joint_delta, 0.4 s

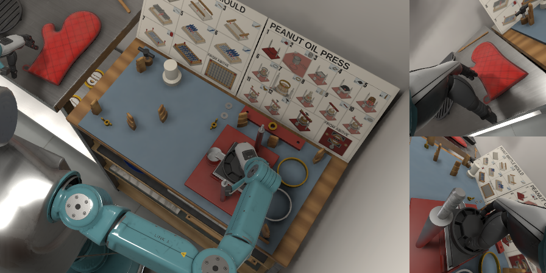R joints 108 99 -121 99 114 -44 -49, 381 -488 115, 1 0 -100, 82 58 1, 39, tips 15 11 124, 15 85 125, 6 45 63. L joints 11 39 -8 134 28 -92 31, 415 281 122, 0 0 -100, -100 0 0, 96, tips 15 12 123, 21 -106 124, 4 -106 125. Torso joints 361. Base. Camera -57 -578 1387, 35 16 -92, 42 -91 -1

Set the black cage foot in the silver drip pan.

R496496494497507511492485t502527495i502473495m500500500 L499500500500500500500500t500500500m500500500 B500500500
